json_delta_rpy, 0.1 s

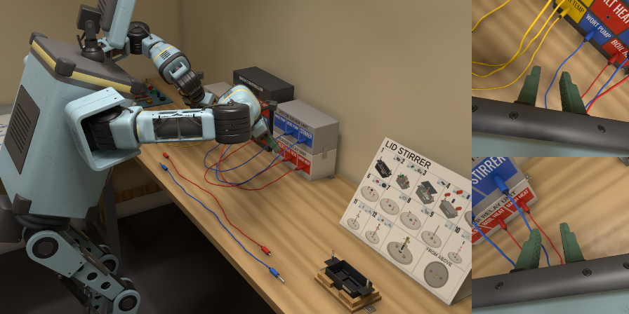R 597 -265 168, 56 -24 -79, -41 -91 -1, 28. L 551 118 153, 52 31 -80, 52 -86 1, 29. Base. Camera -340 -1568 970, 46 76 -47, 86 -51 0

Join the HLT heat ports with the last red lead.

{"right": {"position": {"x": -12.3, "y": -14.3, "z": -4.7}, "rotation": {"roll": -0.2, "pitch": 0.1, "yaw": -4.1}}, "left": {"position": {"x": -9.7, "y": 0.9, "z": -3.8}, "rotation": {"roll": -0.1, "pitch": -0.1, "yaw": 3.7}}}
